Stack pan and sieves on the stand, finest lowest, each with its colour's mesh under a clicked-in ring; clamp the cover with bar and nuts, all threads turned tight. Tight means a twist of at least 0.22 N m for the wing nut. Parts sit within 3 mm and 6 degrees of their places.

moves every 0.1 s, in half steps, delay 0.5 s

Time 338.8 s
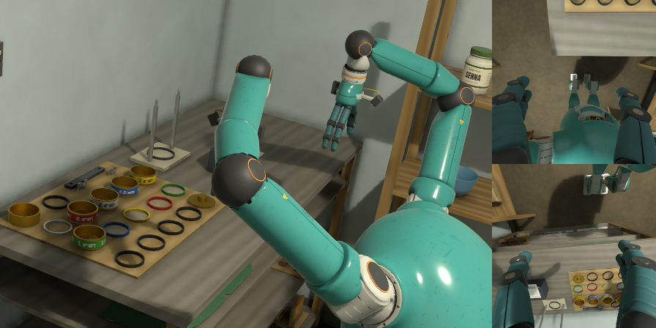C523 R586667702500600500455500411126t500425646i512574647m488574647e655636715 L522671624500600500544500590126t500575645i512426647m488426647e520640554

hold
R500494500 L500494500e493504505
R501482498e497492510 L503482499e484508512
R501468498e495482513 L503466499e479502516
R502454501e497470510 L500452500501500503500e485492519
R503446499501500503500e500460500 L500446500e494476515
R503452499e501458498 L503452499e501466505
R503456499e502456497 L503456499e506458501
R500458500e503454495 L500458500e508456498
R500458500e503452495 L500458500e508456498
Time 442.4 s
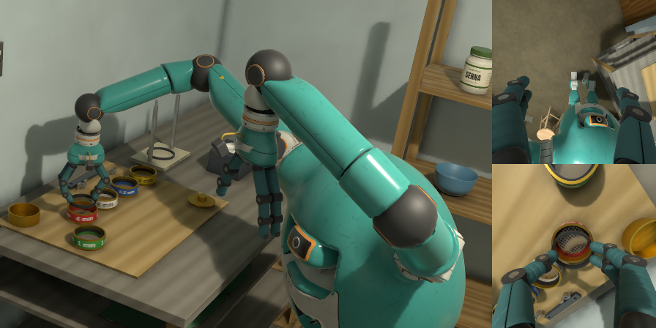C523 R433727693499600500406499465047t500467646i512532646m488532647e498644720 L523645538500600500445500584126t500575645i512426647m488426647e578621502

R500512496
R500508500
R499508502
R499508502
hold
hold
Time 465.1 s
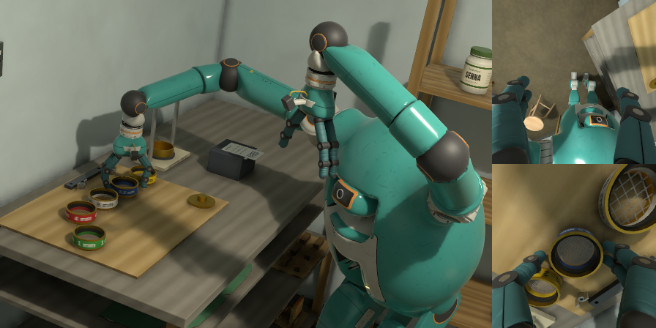C523 R454736738499600499406499465078t500453646i512547647m488547647e515661779 L553645606500600500445500584126t500575645i512426647m488426647e608621570

Rt500517498i500487499m500486499
Ri500486499m500485499
hold
Rt500516498
R500490500
R500474500
R499450502
R501424505
R505408519
R511404541
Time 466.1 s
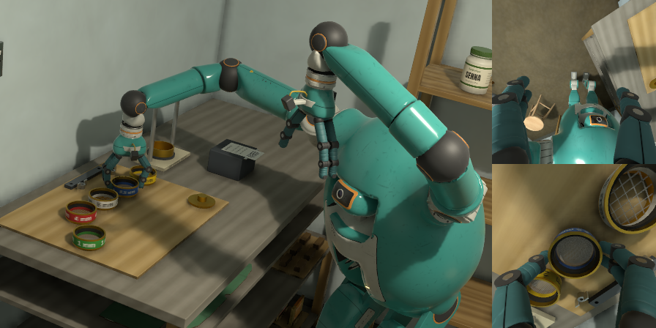C523 R454735738499600499406499465069t500457646i512543647m488544647e515661779 L553645606500600500445500584126t500575645i512426647m488426647e608621570

R516412560
R518420570
R519422575
R519424575
R520426578
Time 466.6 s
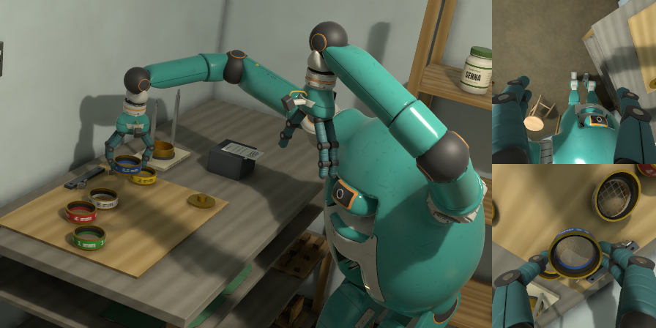C523 R455715743499600500406499465069t500457646i512543647m488544647e519652782 L553645606500600500445500584126t500575645i512426647m488426647e608621570

R520428581
R521436584
R523448592
R526462600501500498500e531484513
R526476603
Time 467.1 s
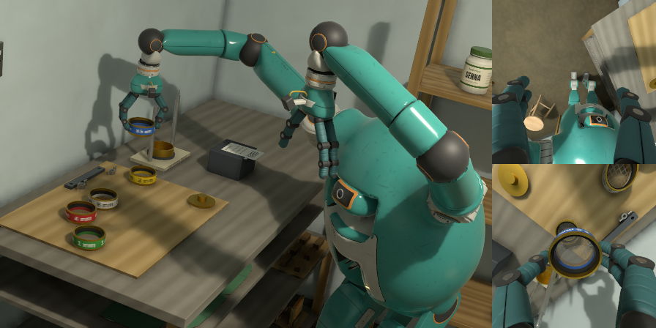C523 R460694763499600499406499465069t500457646i512543647m488544647e531641788 L553645606500600500445500584126t500575645i512426647m488426647e608621570

R525490604
R526496607
R524518595
R519550571
R510580543
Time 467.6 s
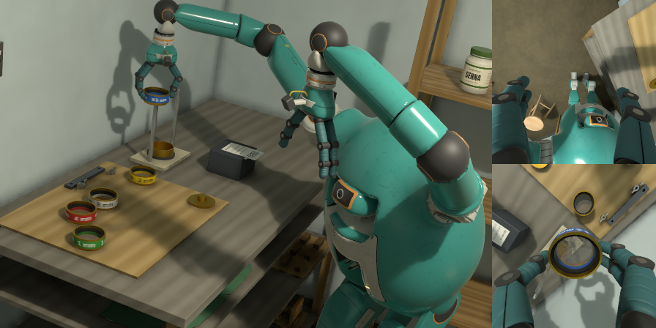C523 R466682788499600499407499465069t500457646i512543647m488544647e540635792 L553645606500600500445500584126t500575645i512426647m488426647e608621570

R503598518
R500604504
R500600500
R501592498
R501576498
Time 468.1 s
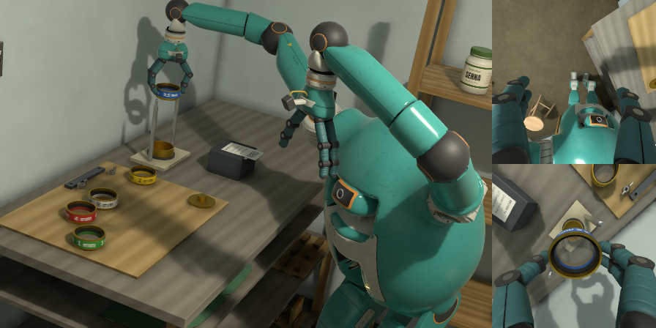C523 R471692810499600499406499465069t500457646i512543647m488544647e544634794 L553645606500600500445500584126t500575645i512426647m488426647e608621570

R502556501
R500536500
R500520500
hold
hold
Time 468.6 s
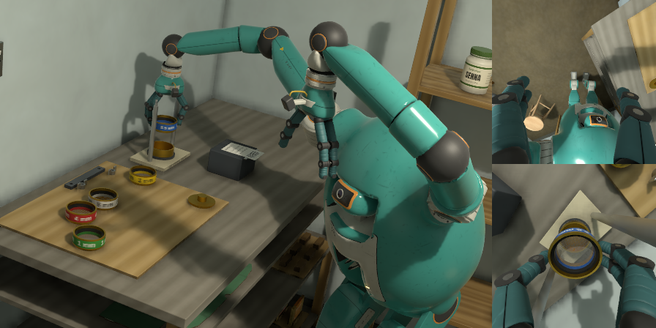C523 R471717811499600500406499465069t500457646i512543647m488544647e541638794 L553645606500600500445500584126t500575645i512426647m488426647e608621570

hold
hold
R500506500
R500512500
R500516500
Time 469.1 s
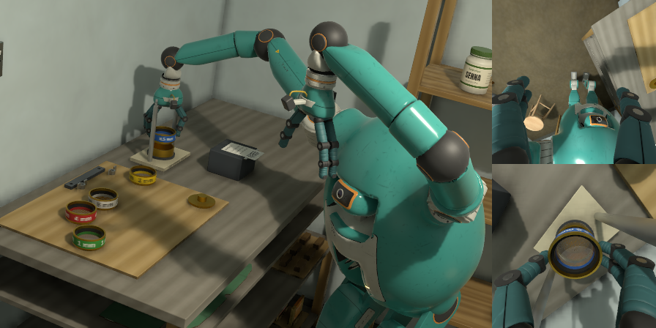C523 R471723811499600500406499465069t500457646i512543647m488544647e540639794 L553645606500600500445500584126t500575645i512426647m488426647e608621570

R500516500
R498512499
R498508499
R500506500
R502506501
R500504500
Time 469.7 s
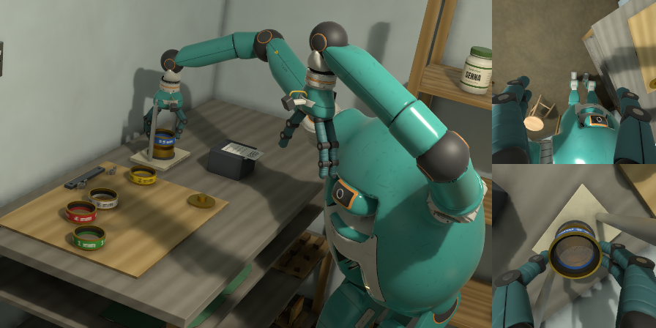C523 R471726811499600500406499465069t500457646i512543647m488544647e539640794 L553645606500600500445500584126t500575645i512426647m488426647e608621570

R500502500
hold
hold
R500502500t500513499i500490499m500489499
R500504500t500504500i500497500m500496500
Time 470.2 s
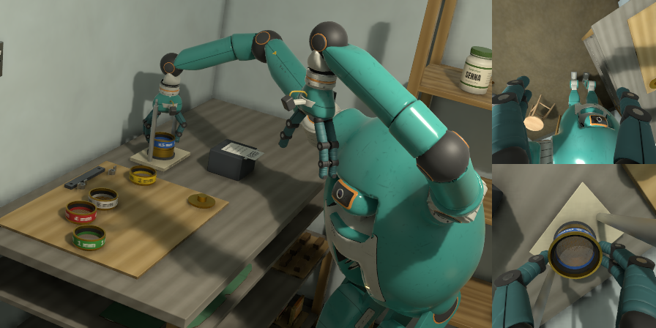C523 R471728811499600500406499465069t500457646i512543647m488544647e538640793 L553645606500600500445500584126t500575645i512426647m488426647e608621570

Rt500499500i500501500m500501500
Rt500498500i500502500m500502500
Rt500497500i500503500m500503500
Rt500496500i500504500m500504500
Rt500495500i500504500m500504500
R500498500i500504500
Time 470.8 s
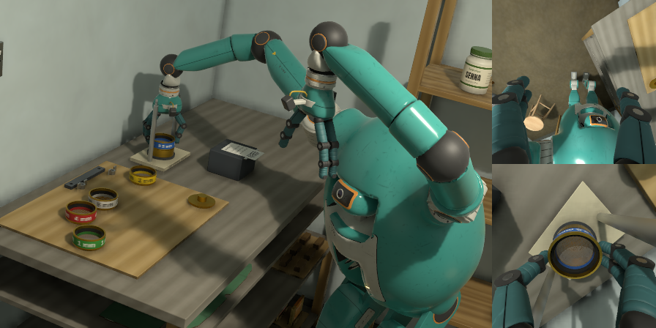C523 R471729811499600500406499465071t500456646i512544647m488544647e538641793 L553645606500600500445500584126t500575645i512426647m488426647e608621570

R500484500t500496500i500503500m500503500
R500462500t500498500
R500434500
R501412498
R501396498
R500392500
R500392500
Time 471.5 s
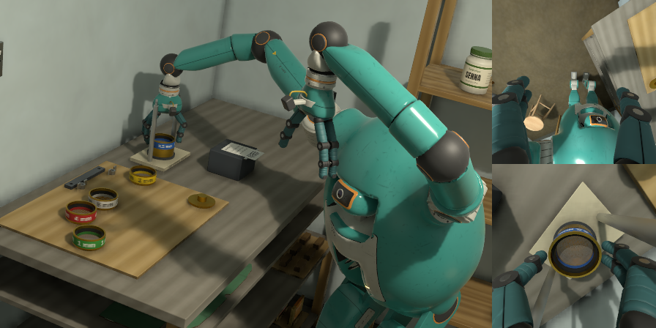C523 R471726811499600500406499465084t500449646i512550647m488550647e539639794 L553645606500600500445500584126t500575645i512426647m488426647e608621570

R499396495
R494416467
R488444436
R482474411
R478494398e484510496
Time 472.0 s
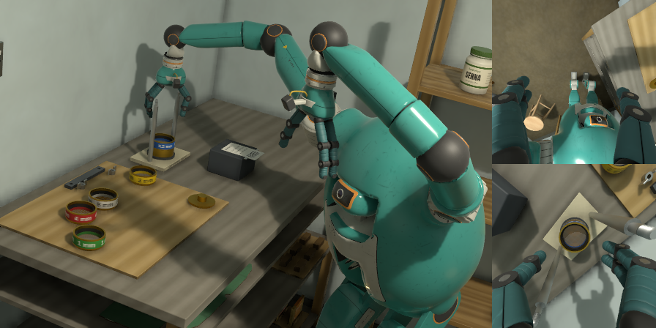C523 R471700810499600500406499465085t500448646i512550647m488551647e545634794 L553645606500600500445500584126t500575645i512426647m488426647e608621570

R477506392
R478508390
R479512391
R481518392
R480526394
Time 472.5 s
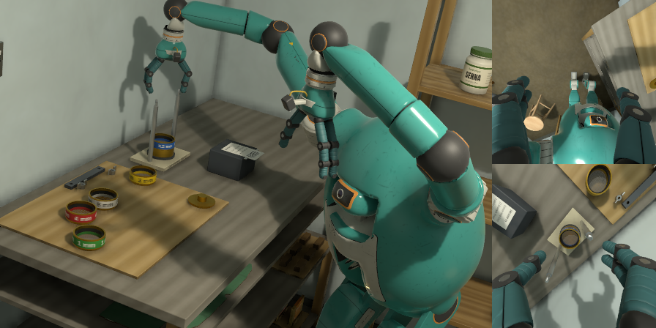C523 R469684796499600500406499465085t500448646i512550647m488551647e543633792 L553645606500600500445500584126t500575645i512426647m488426647e608621570

R479530396499500502500
R479534396
R481534397
R480534394
R479534396
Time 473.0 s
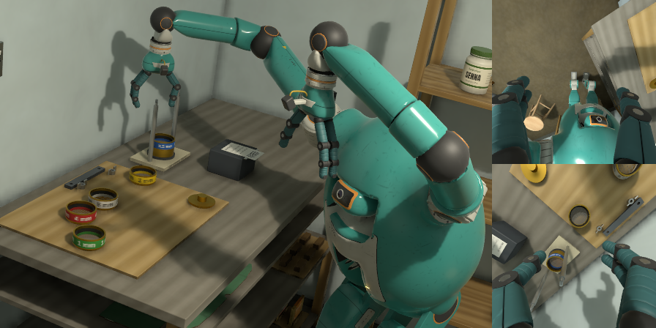C523 R464687766500600501406500465085t500448646i512550647m488551647e533639789 L553645606500600500445500584126t500575645i512426647m488426647e608621570

R481534397
R481534397e446540441
R481534397e449534432
R481534397e454534428
R482536395e456534420
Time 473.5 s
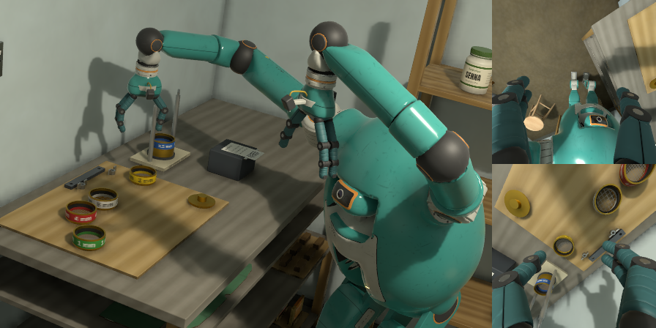C523 R458696738499600500406499465085t500448646i512550647m488551647e517652779 L553645606500600500445500584126t500575645i512426647m488426647e608621570

R481532397
R481534397
R483534398
R483534398
R481534397
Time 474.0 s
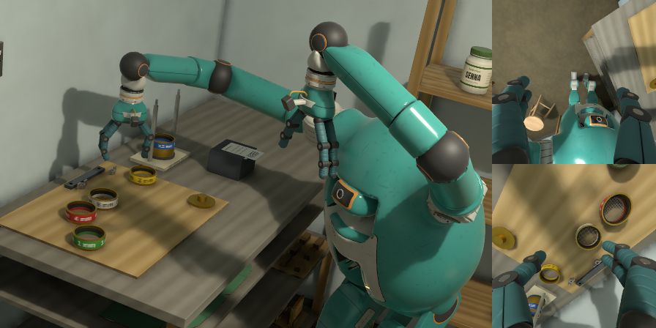C523 R453705710500600500406500465085t500448646i512550647m488551647e503662760 L553645606500600500445500584126t500575645i512426647m488426647e608621570

R481536401
R484536410501498503500
R488540429
R491542451
R493538475
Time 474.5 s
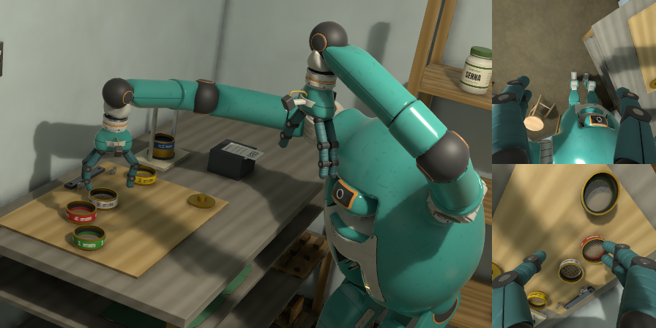C523 R448714682500600500406500465085t500448646i512550647m488551647e497669734 L553645606500600500445500584126t500575645i512426647m488426647e608621570

R499528490
R499516497
hold
hold
R499510502
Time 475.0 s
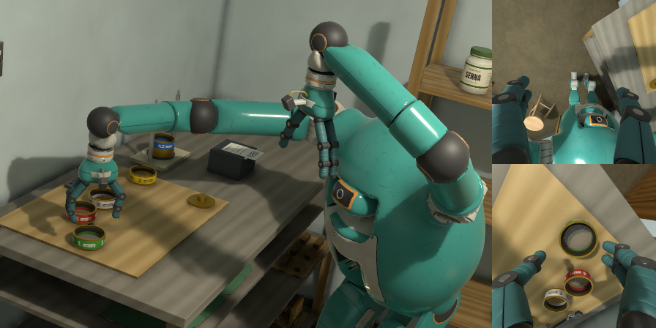C523 R445725662499600500407500464085t500448646i512550647m488551647e498673714 L553645606500600500445500584126t500575645i512426647m488426647e608621570

R496520502
R496530502
R497532501
R499528502
R500518500
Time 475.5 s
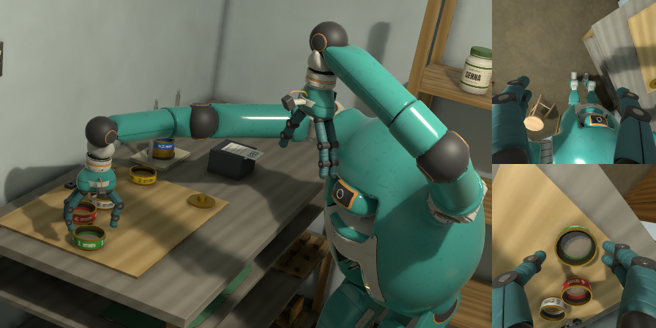C523 R444728662499600500407499464085t500448646i512550647m488551647e498674714 L553645606500600500445500584126t500575645i512426647m488426647e608621570

R501508498
hold
R500500500
hold
Rt500505500i500497500m500496500
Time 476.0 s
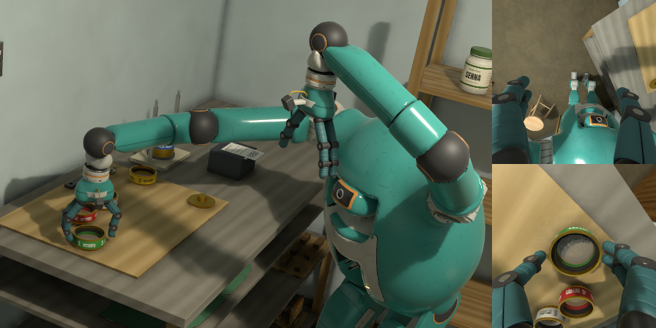C523 R444736662499600500406499465085t500448646i512550647m488551647e499678713 L553645606500600500445500584126t500575645i512426647m488426647e608621570

Rt500513500i500489500m500489500
Rm500489500
Rt500499500i500500499m500500499
Rt500502500i500498500m500498500
Rt500509499i500494500m500493500
Rt500514499i500490500m500489500
Rt500513498
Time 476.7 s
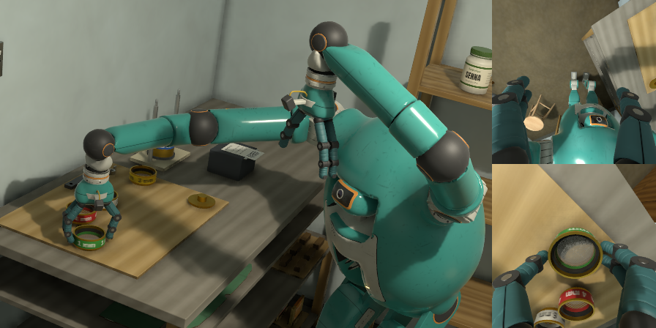C523 R444736662499600500407499465072t500456646i512544647m488544647e499678713 L553645606500600500445500584126t500575645i512426647m488426647e608621570

Rt500517498i500486499m500486499
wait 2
R500482500
R502462501
R501434505e494462510
R502418520e492456526
R507420548e490464559
R515438578
R518450598499502497500
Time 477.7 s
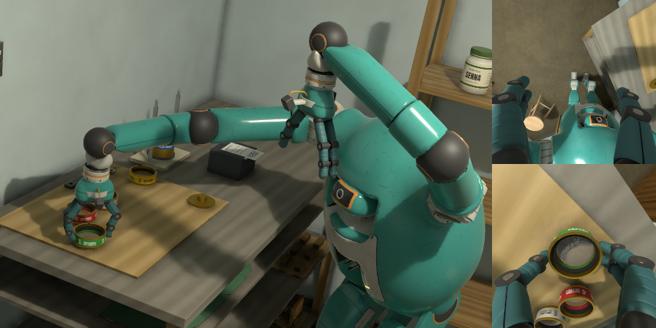C523 R444733662499600500407499464069t500457646i512543647m488544647e499678713 L553645606500600500445500584126t500575645i512426647m488426647e608621570

R517462602
R519466603
R520466601
R519466603
R519466603
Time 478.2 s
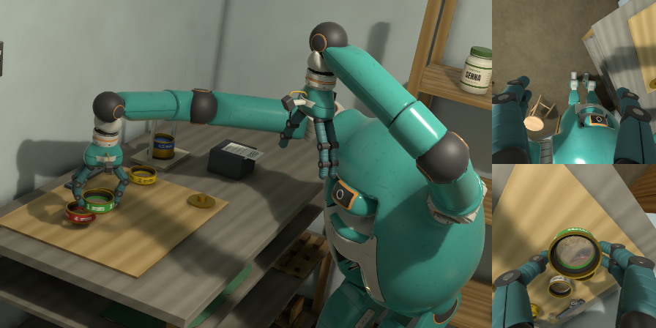C523 R447714677499600500406499465069t500457646i512543647m488543647e497668732 L553645606500600500445500584126t500575645i512426647m488426647e608621570

R519466603
R519466603e542462579
R517466602e546460572
R519466603e548458565
R519466603
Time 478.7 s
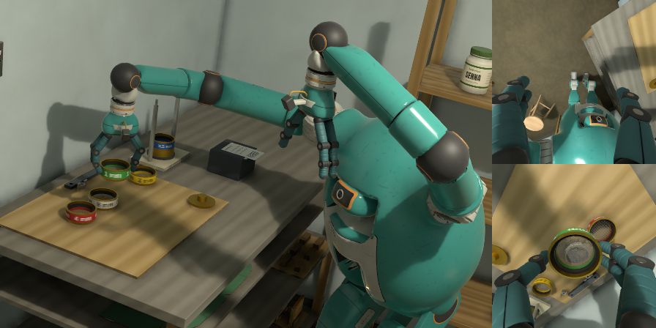C523 R452705705499600500406499465069t500457646i512543647m488543647e503663758 L553645606500600500445500584126t500575645i512426647m488426647e608621570

R520468601
R519464603
R519464603
R519464603
R520466606
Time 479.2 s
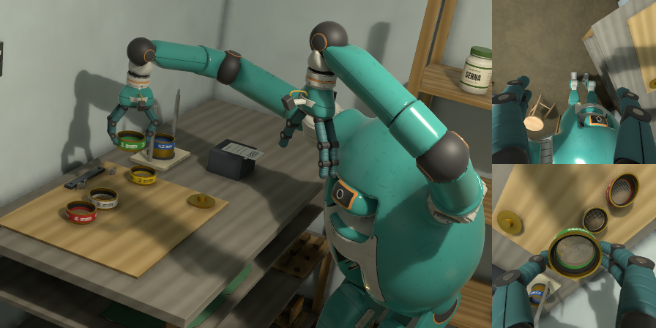C523 R457696733499600500406499465069t500457646i512543647m488543647e516652778 L553645606500600500445500584126t500575645i512426647m488426647e608621570

R521470604
R521474604
R520480606501500498500
R521486609
R521492609
